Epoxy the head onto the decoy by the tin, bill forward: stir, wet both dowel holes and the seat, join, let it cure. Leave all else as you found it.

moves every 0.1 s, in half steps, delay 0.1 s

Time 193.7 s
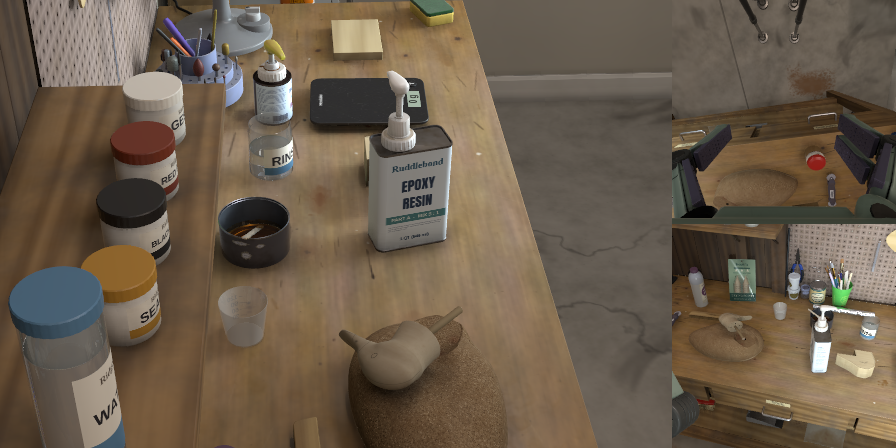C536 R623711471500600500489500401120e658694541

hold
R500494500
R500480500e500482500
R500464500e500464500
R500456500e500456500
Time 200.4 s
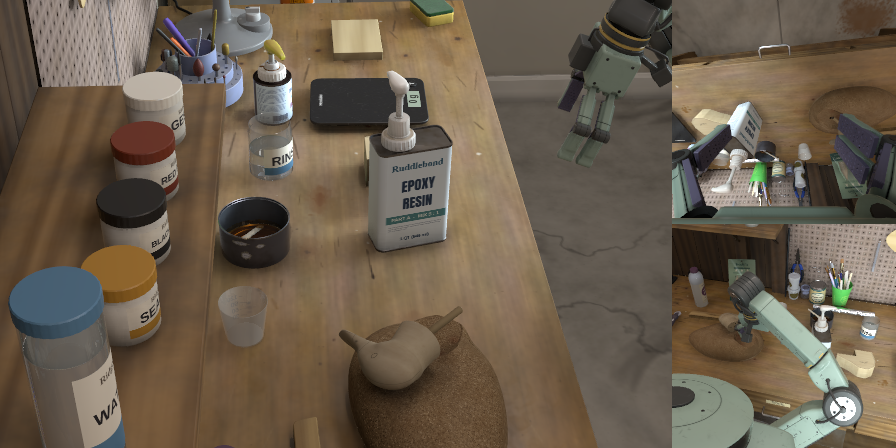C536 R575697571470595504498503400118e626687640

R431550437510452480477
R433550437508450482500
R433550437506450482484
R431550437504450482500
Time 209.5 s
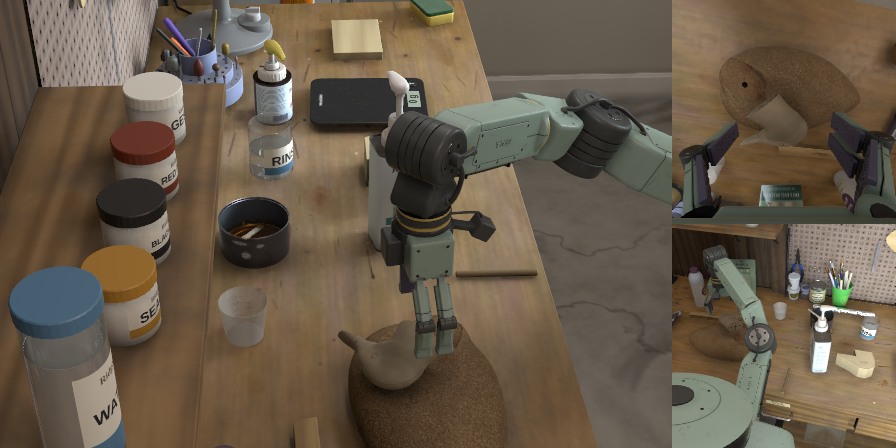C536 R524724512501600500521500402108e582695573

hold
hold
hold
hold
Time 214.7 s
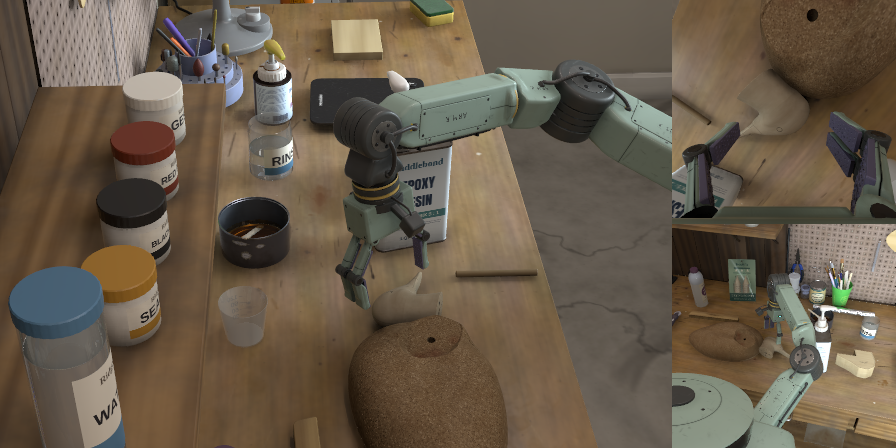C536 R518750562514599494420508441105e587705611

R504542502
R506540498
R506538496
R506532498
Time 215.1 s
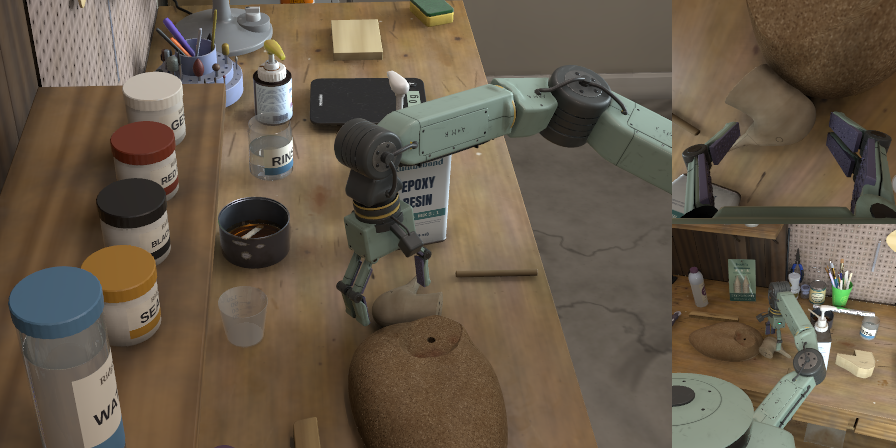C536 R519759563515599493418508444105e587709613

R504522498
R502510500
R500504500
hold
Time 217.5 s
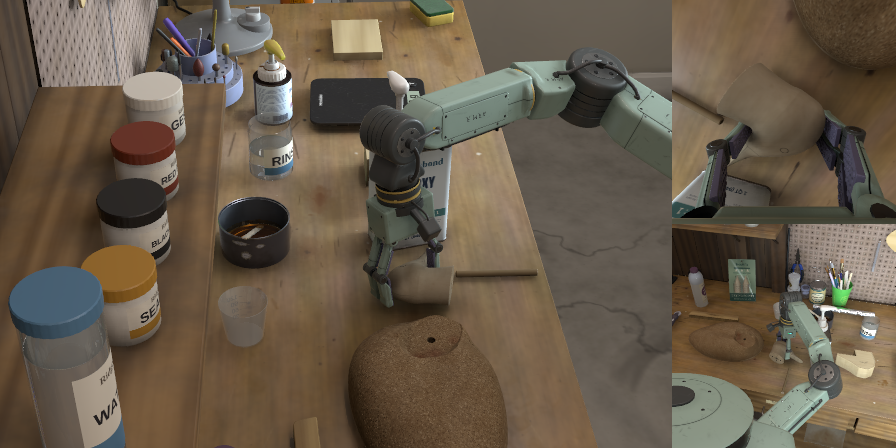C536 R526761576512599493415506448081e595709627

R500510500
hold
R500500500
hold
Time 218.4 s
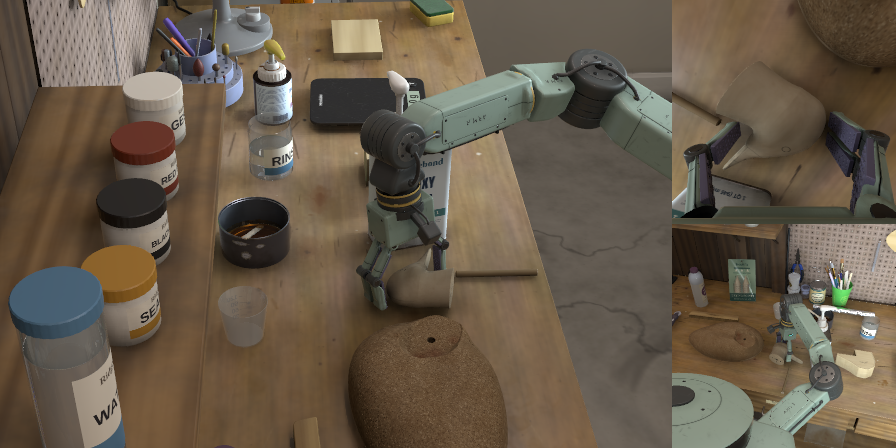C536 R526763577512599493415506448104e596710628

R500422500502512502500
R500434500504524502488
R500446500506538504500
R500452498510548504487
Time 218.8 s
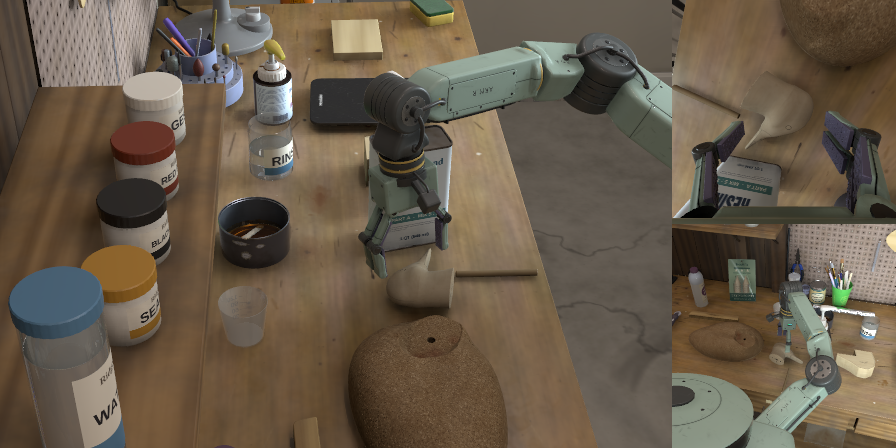C536 R526747577509599494409506459093e597702625

R502456500510554506500e508478494
R502458500508556506487e508484498
R500458500506558508500e506488500
R500460500506552508500e504492498
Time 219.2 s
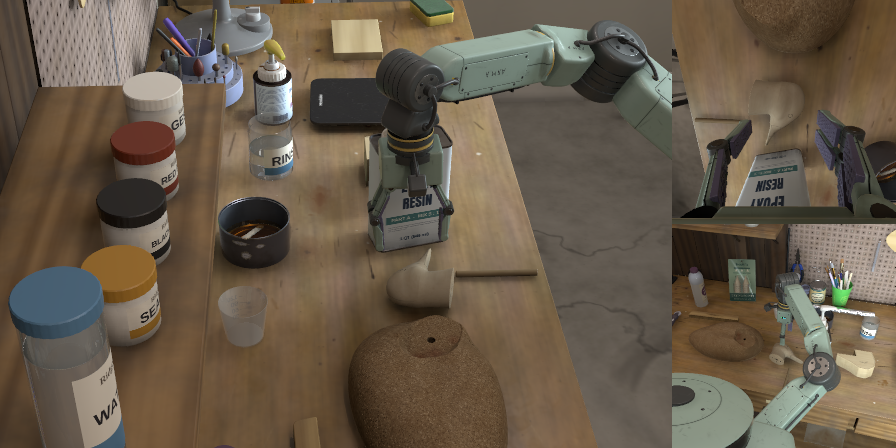C536 R526738577503600498400503499077e599696624

R500478500504532504500
hold
hold
R500500500500500500500
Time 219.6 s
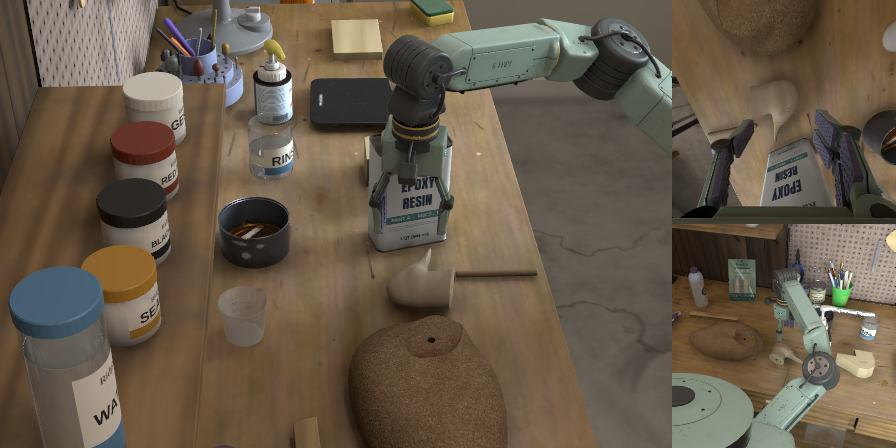C536 R526734577500600500402500519076e600694624

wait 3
B502502500
B506506500
B512513500
B519520500
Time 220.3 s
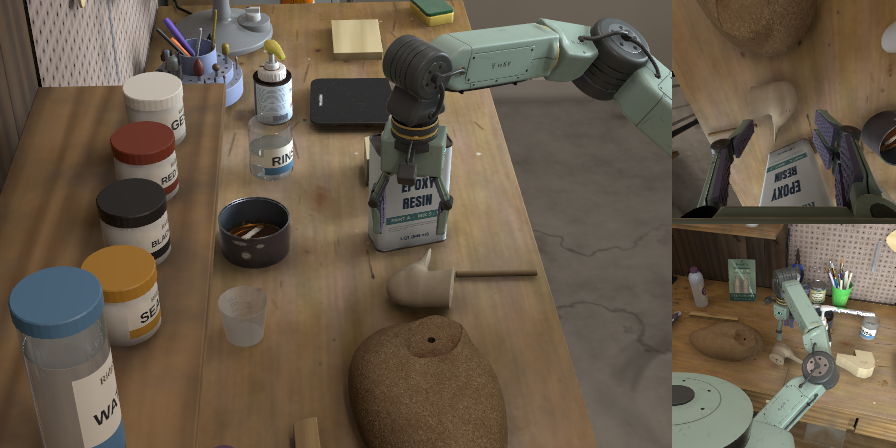C536 R525733576500600500402500519076e599694622

B525526501
B530531501
B534535501
B537538500
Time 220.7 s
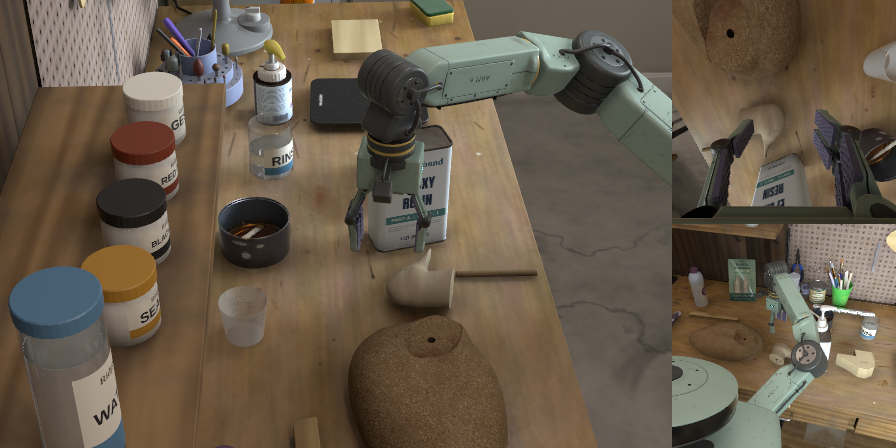C536 R516733564500600500402500519076e590694611

B539540500
B539541501
B538540501
B537539500
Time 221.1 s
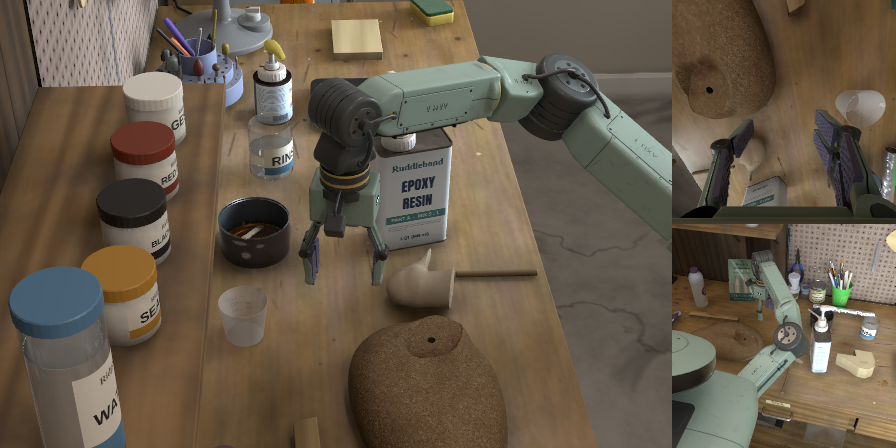C536 R500734546500600500402500518076e574694593

B534536500
B531532501
B526527501
B521522500
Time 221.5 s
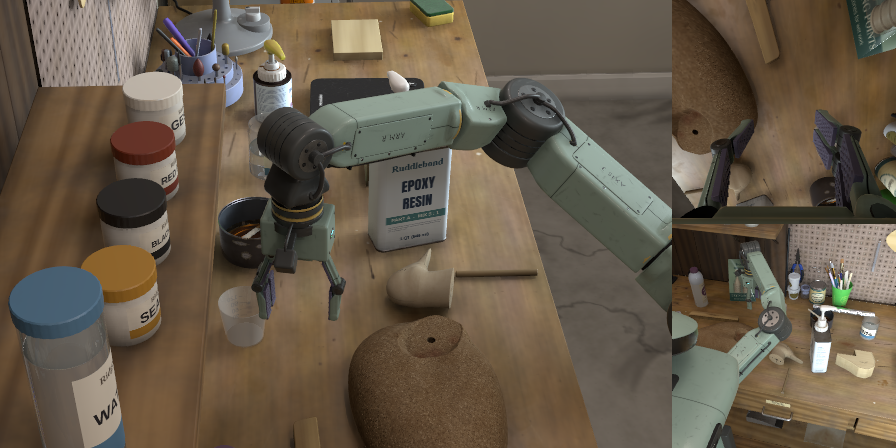C536 R486734529500600500402500518076e560694577

B515516500
B509509500
hold
hold
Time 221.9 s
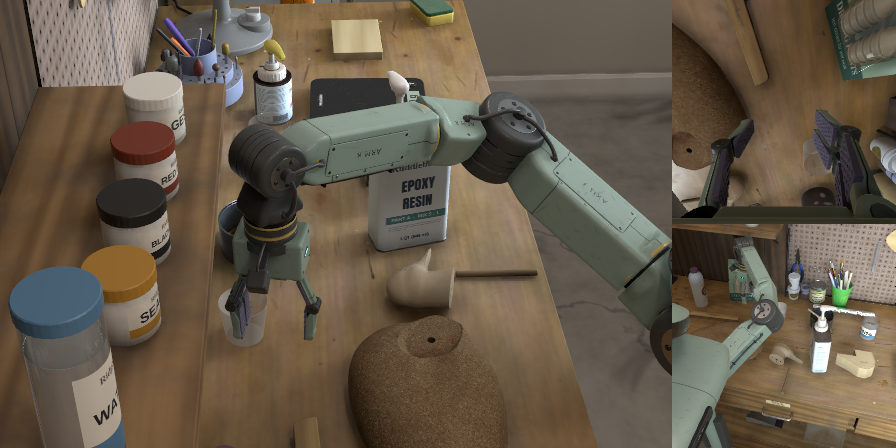C536 R479734521500600500402500518076e553694569

hold
hold
hold
hold
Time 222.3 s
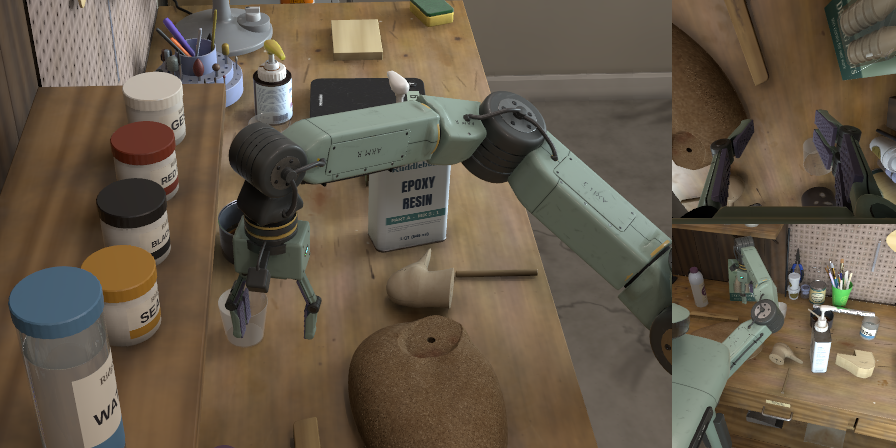C536 R480733522500600500402500518076e553694569

R490502544
R479504586
R475506608
R475506606
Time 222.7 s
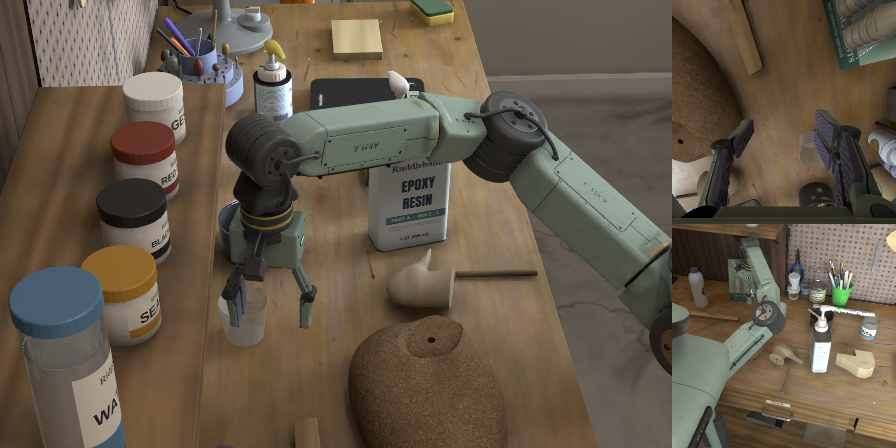C536 R477734530500600500402500518076e555696571

R477506602
R475506602
R500500500500500500500
hold
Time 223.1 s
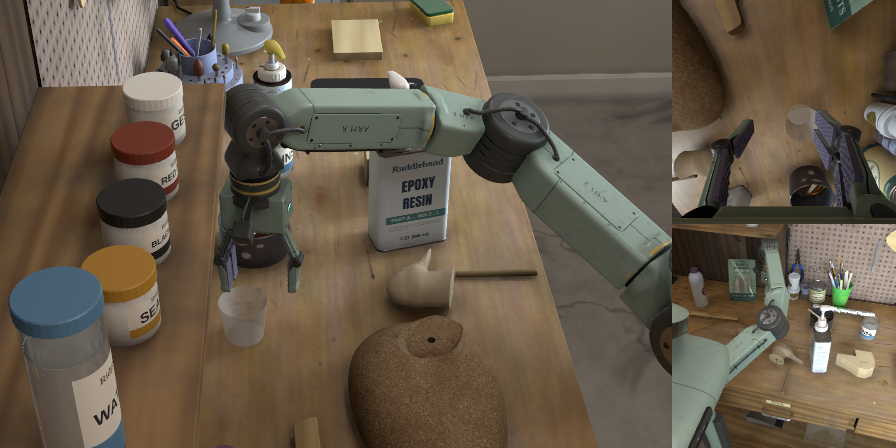C536 R474735546500600499402500518076e556698575

hold
hold
hold
R504500498
R524500496502498502500
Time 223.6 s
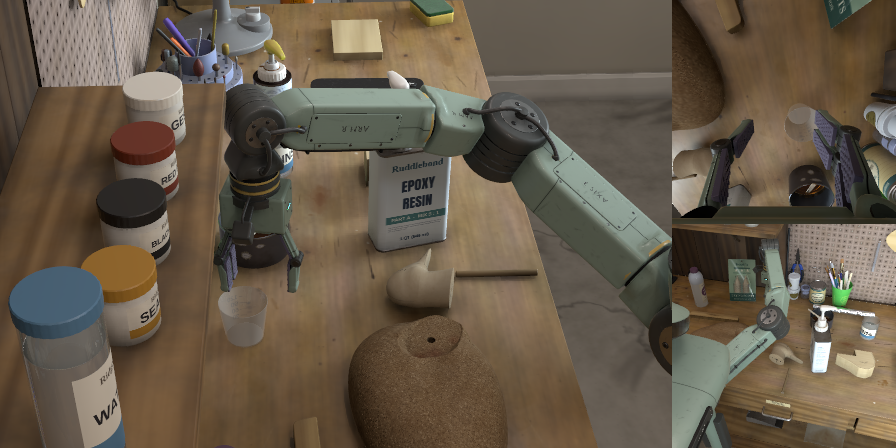C536 R474735547500600500402500518076e556698575

R544498496504496504500
R542494504510486512500
R532492510520474518500
R522490514528466522500e540500532
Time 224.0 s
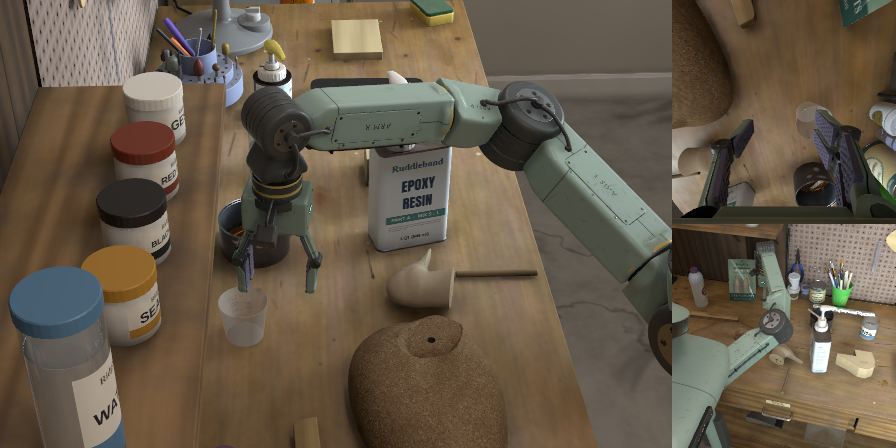C536 R481734546496600504401495513076e563696580

R516488518534464524500e538504532
R514488522538462524500e534508530
R516486520540464522500e532510528
R516486518542466520500
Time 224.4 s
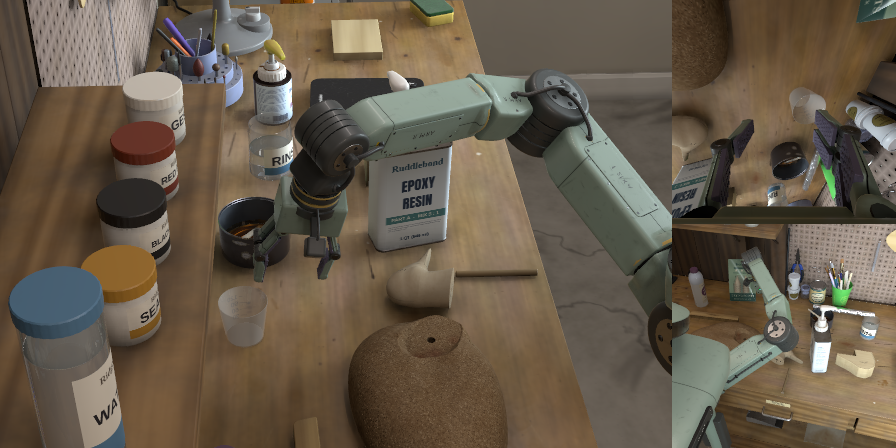C536 R485732550475594524404478483076e572696587

R516486518542468518500e532502520
R516486518546468516500e528508520
R516486520548470514500e532500516
R516486518550472512500e528500514
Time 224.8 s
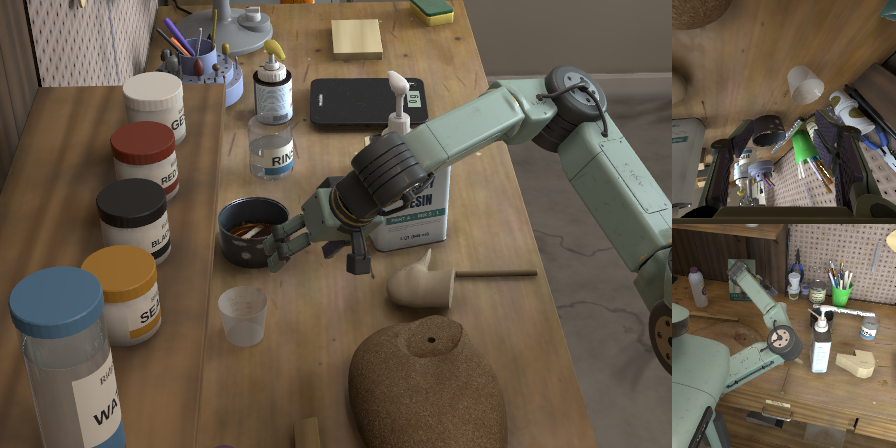C536 R488729554454578543415476452076e579697592

R516486518550474512500e524506514
R514486518552478510500e524498510
R516486518550482508500e518506512
R510490510530490506500e506512510
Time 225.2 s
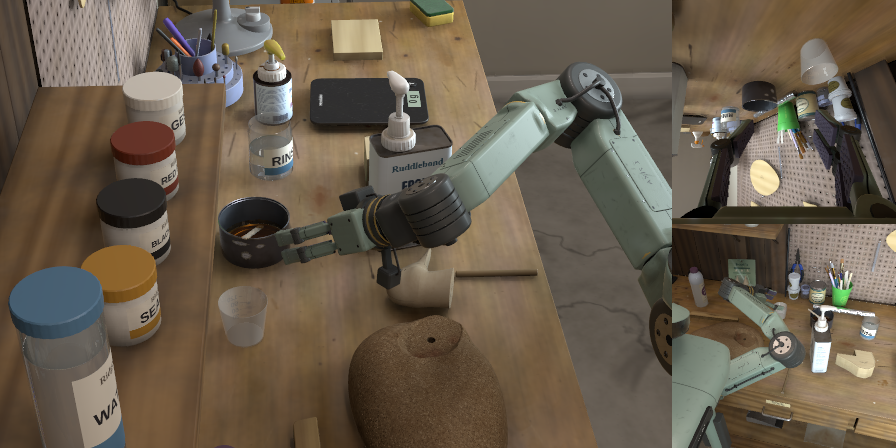C536 R492726558438553557429492430076e585697594

R504498504510496502500e500508504
hold
hold
hold
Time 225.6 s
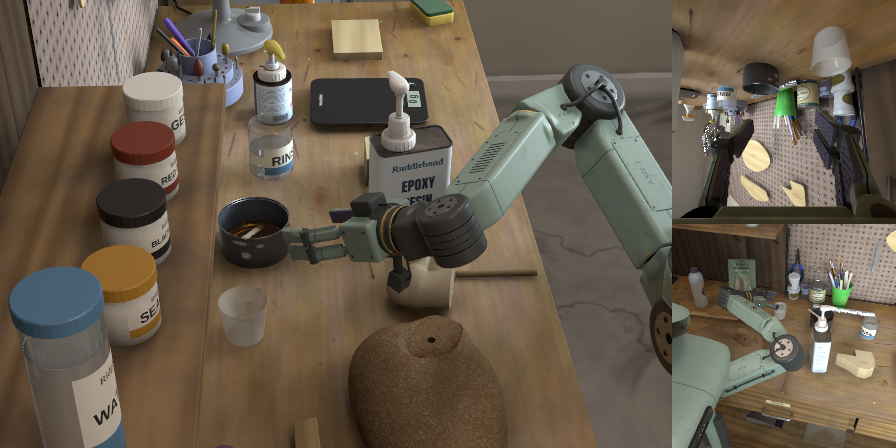C536 R493725559434544561432500426076e586699596

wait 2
R492508522478508496500
R484516544456516492500
R480520554448522490500
R482518550450524490500
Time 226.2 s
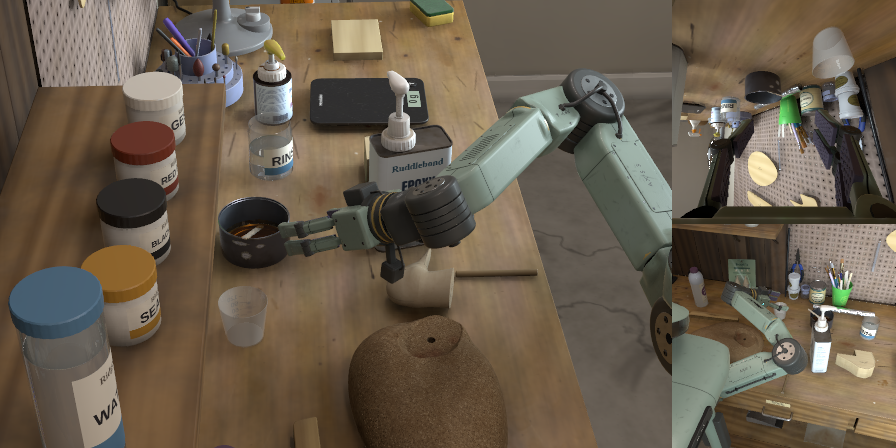C536 R491726564439555557428490431076e586703598

R482516550452526488500e486540508
R482518552452528486500e484532504
R478520550454530484500e486502494
R476518546456532484500e478490488
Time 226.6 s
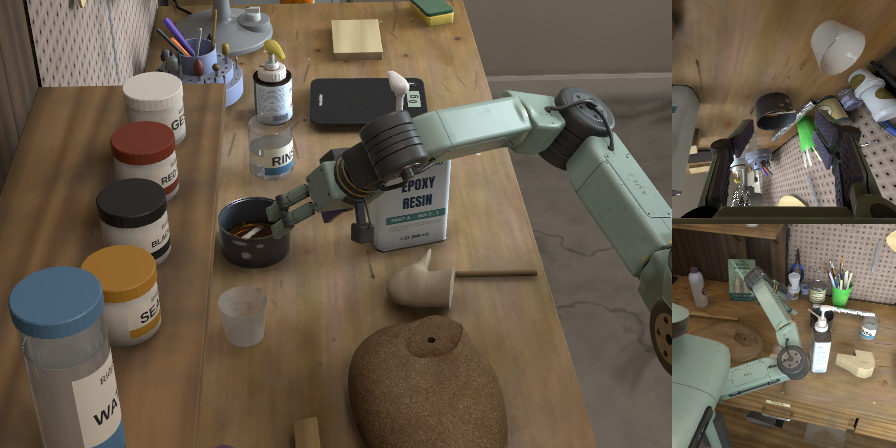C536 R487730575455579542415476453076e584711600

R468514540460534482500
R458514534462534480500
R444516526462536478500
R438514519466534478500
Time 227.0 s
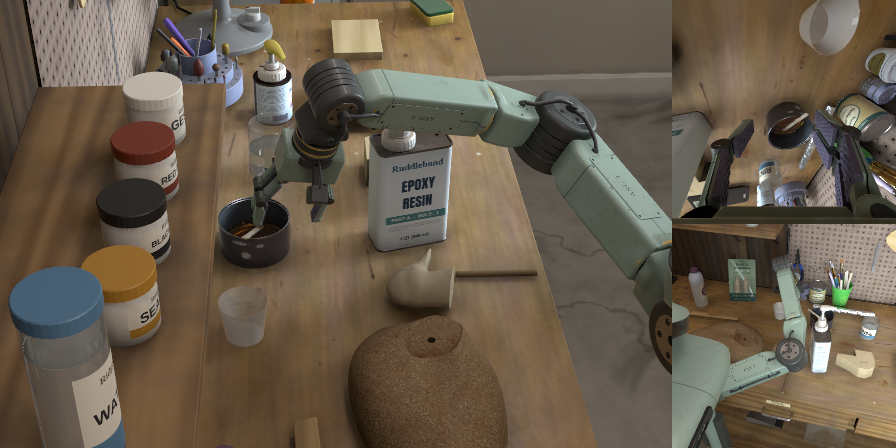C536 R480734584475594523404479483076e575710596

R444510512476528482500
R456506508484522486500
R464504506488518488500
R464504506490516488500
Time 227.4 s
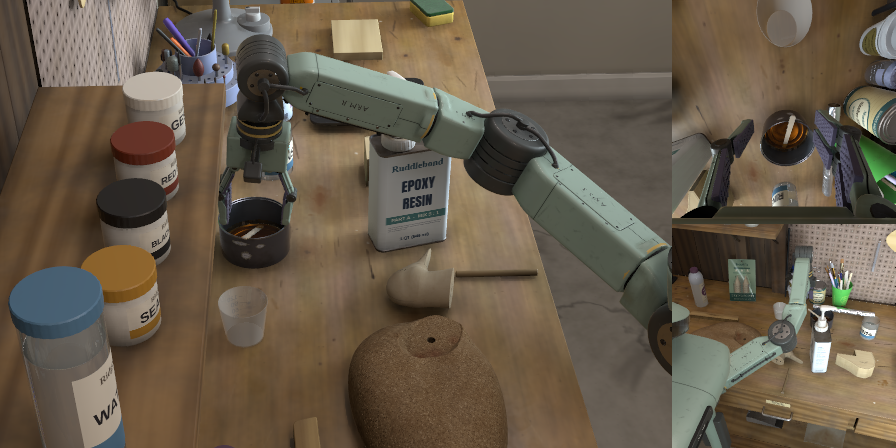C536 R469736587493600506401493508076e557709582

R472504504492512490500
R488502502498506496500
hold
hold
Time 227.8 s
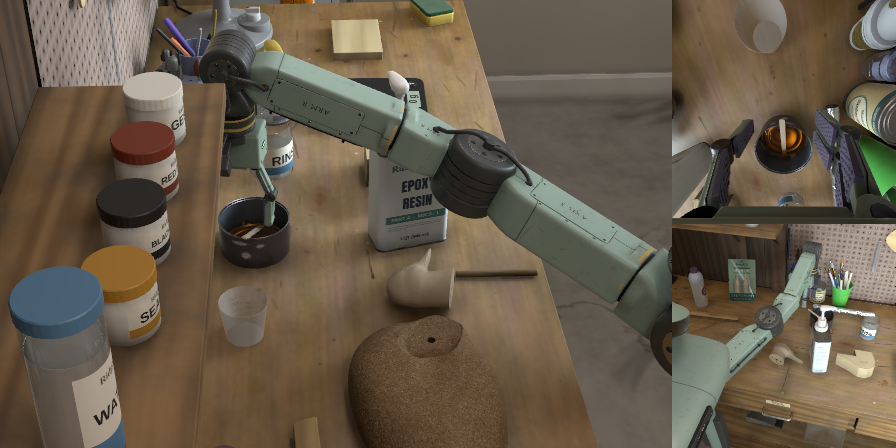C536 R464737587501600499401501517076e545708568

hold
hold
hold
R500500500
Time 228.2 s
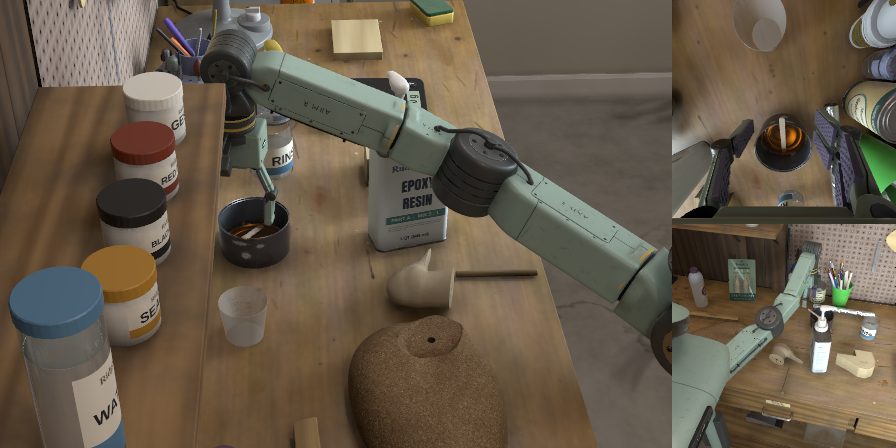C536 R464737588500600500401500517076e546708568

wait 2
R502506512500500500486
R504514526500498500472
R506518532
R506516532500498500467
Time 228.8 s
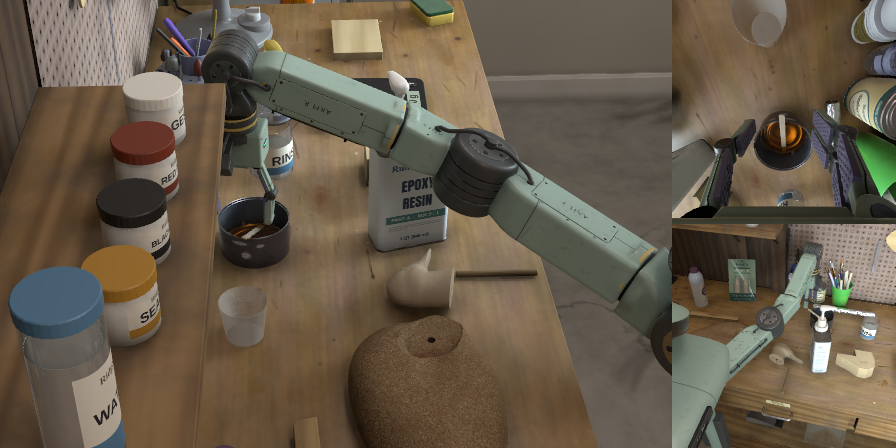C536 R464738590500600500401500516068e546708569

R506516530
R506516530500498500470
R506518528
R506520526500498500486
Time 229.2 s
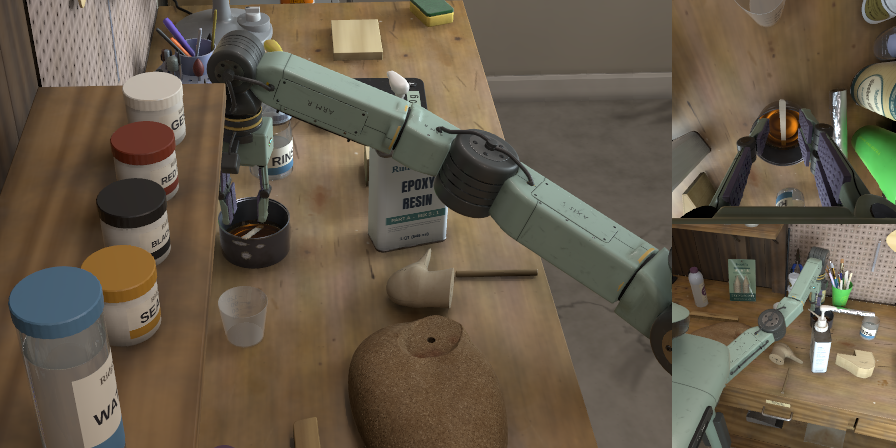C536 R465742597500600500401500515033e547710571

R504528518
R502534512
R500540506
R500542502
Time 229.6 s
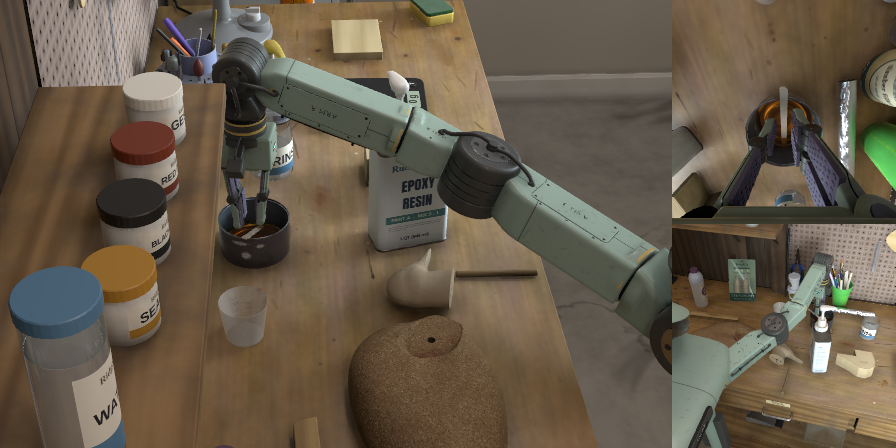C536 R466748601500600500401500514019e548713574

R500536500
R500530498
R500516500
R500506500
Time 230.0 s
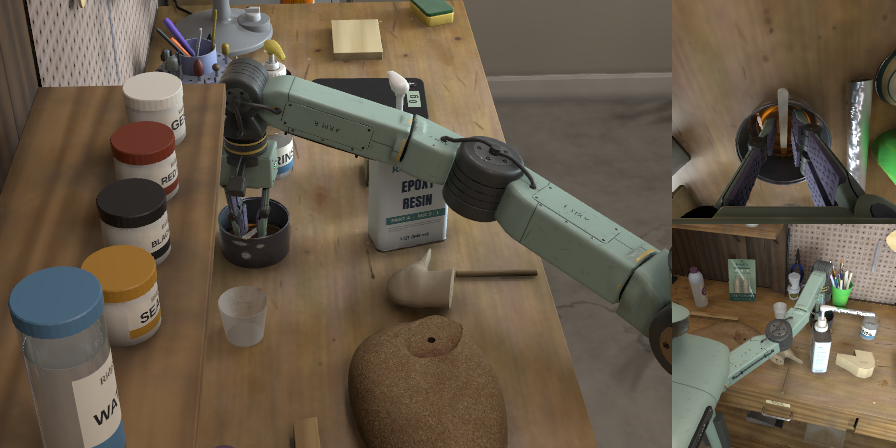C536 R466755601500600500401500514019e551717579

hold
R500500498500498500481
hold
R500500500
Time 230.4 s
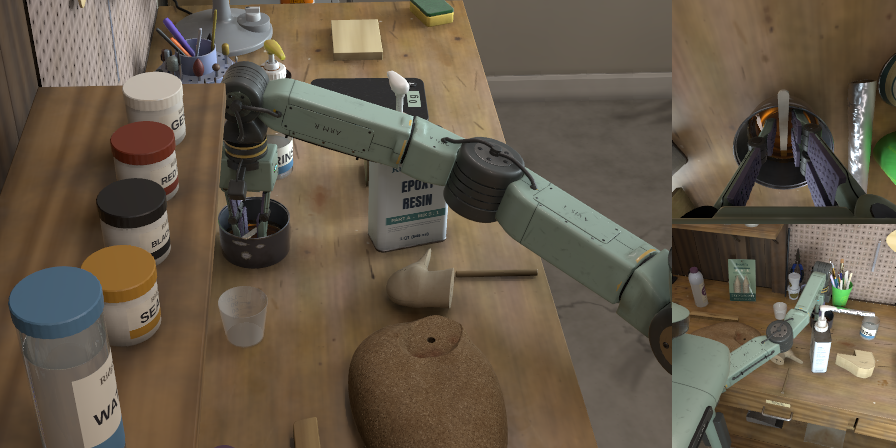C536 R466756601500600500401500513018e551718579

hold
hold
hold
hold
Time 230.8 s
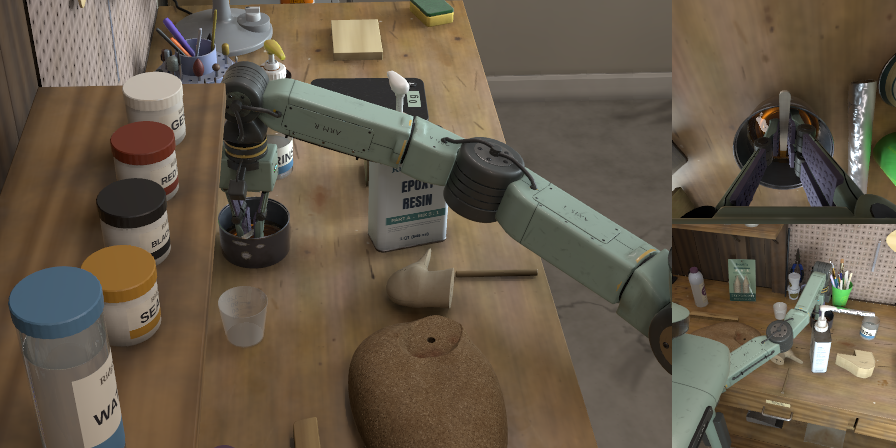C536 R466756601500600500401500513009e551718579

hold
hold
hold
R490468488504514504500
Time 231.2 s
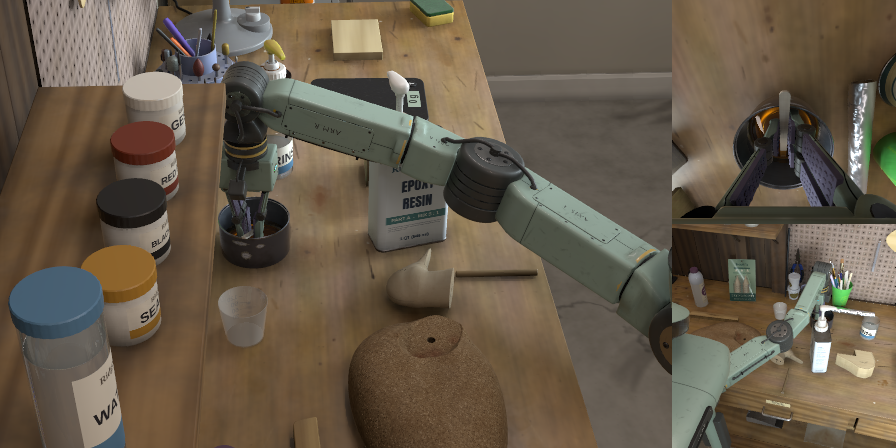C536 R466756601500600500401500513008e551718579

R482440476510530508500
R474450476516546514500
R470480484518556518500
R468494492516560522500
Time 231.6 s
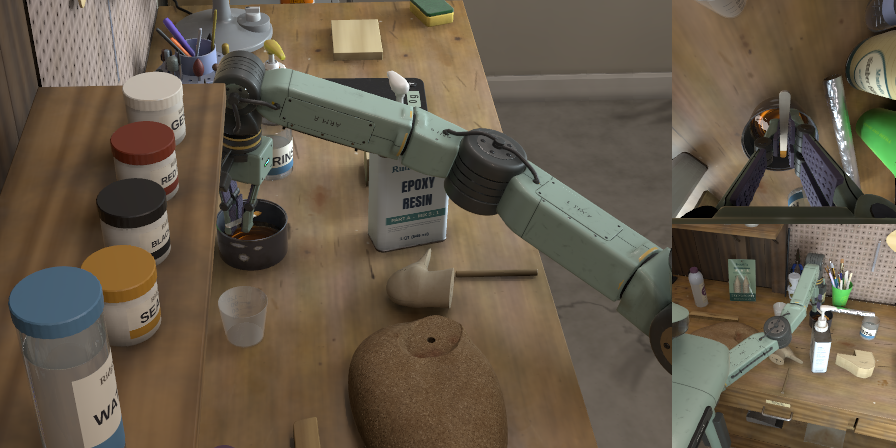C536 R462747597494599509408491537008e551713577

R470492494516560526500
R474488498516560528500
R478490504512560530500e506502510
R480490510510560534500e512506514
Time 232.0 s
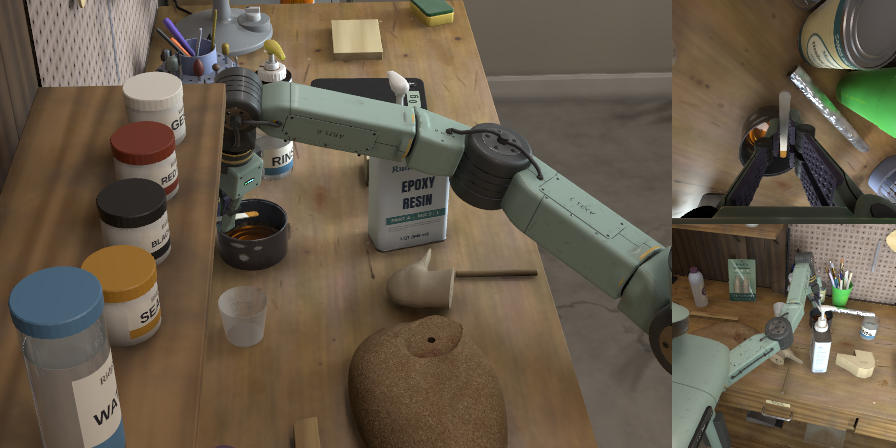C536 R456745596483595526436469571008e553713579

R486492512510556534500e516506518
R492490514508556538500
R496492516506554540500
R502494518504552542500
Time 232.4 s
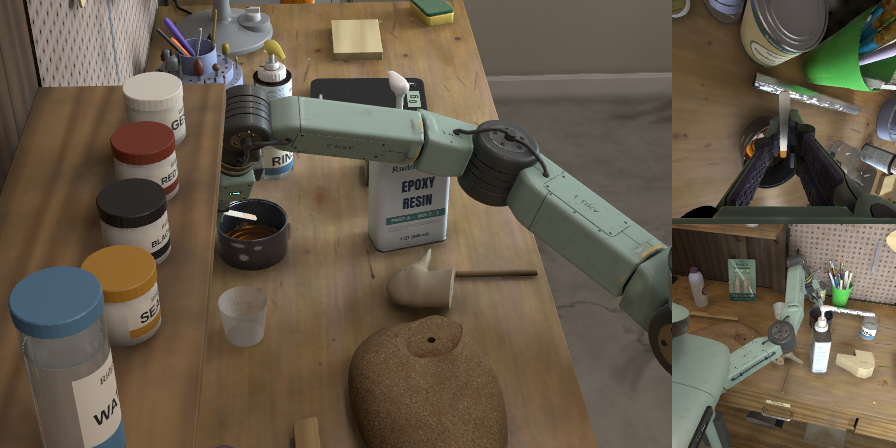C536 R453743599473587541481453586008e556714583

R508492518504552544500
R514492518502550546500
R518492516500548548500
R522494514500546550500
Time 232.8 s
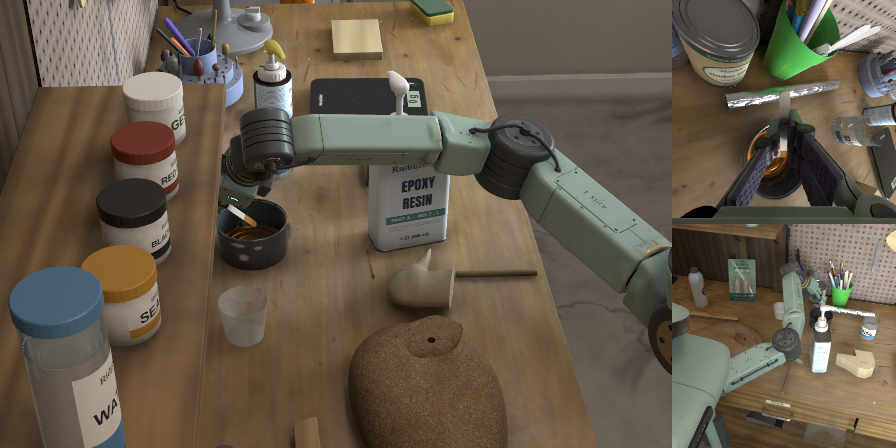C536 R455742603464575555530453583008e562715589

R528496512498544552500
R532498508496542552500
R534500506496540554500
R538504504497536558500e534544528
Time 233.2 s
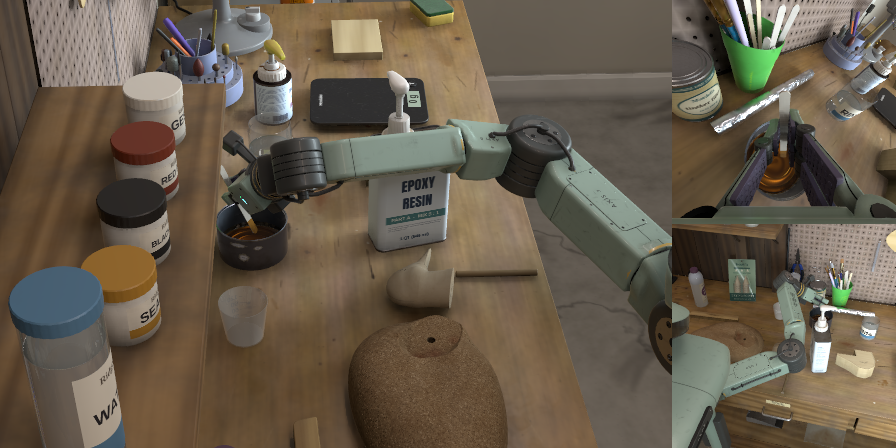C536 R462741605457561567569474568008e570719595

R538506504494532554500e534534524
R524506502496520534500e524512514
R508502500498508512500
hold
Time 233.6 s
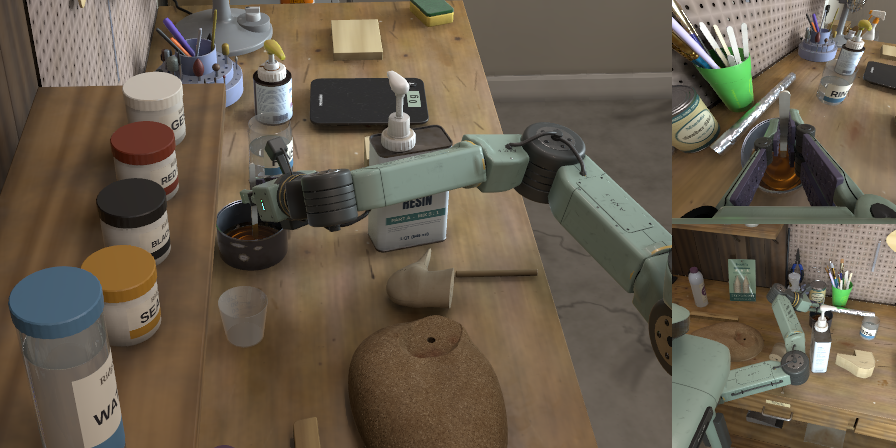C536 R468742605453548574584500554008e577725600

hold
hold
hold
R498504502502500498500
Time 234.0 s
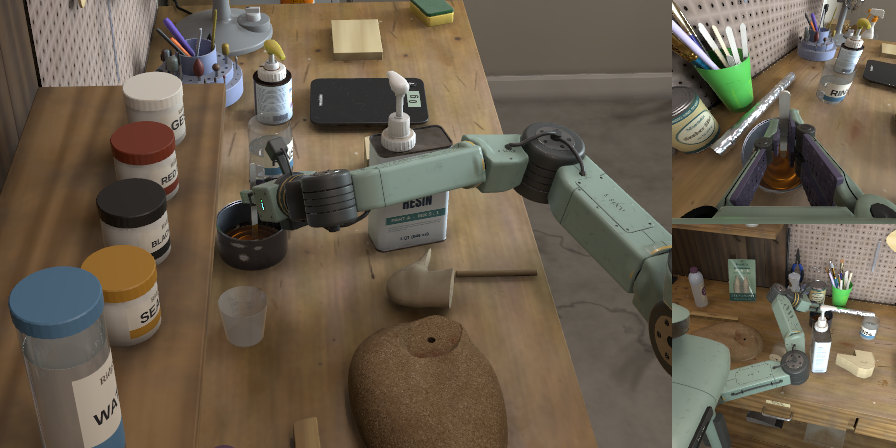C536 R468742605453549574585501553008e577725600

R498506504504500498500
R498508502
R500508500
R500508500
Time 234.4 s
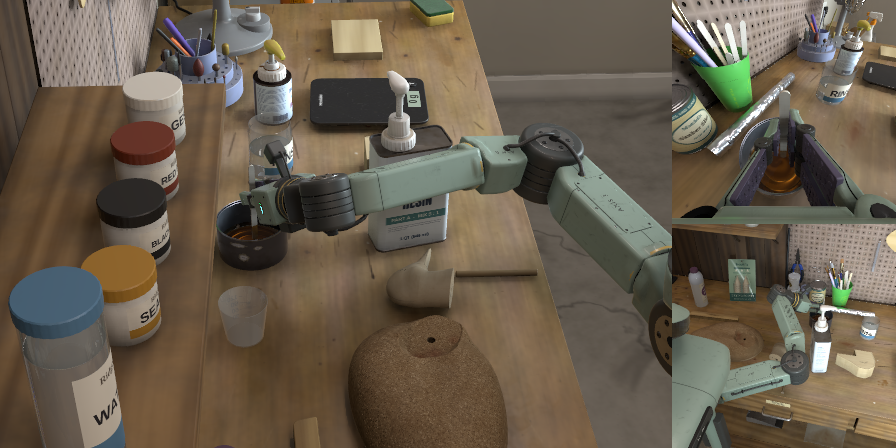C536 R468743606454548575585499553008e576725600

R500508500
R500508500
R500508500
R500508500
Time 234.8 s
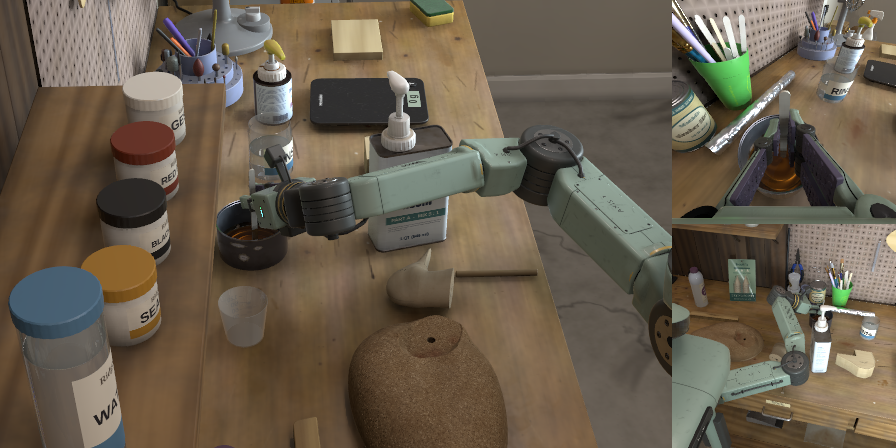C536 R468745606453548575585499553008e577726600

R500510500
R500510500
R500508500
R500500500
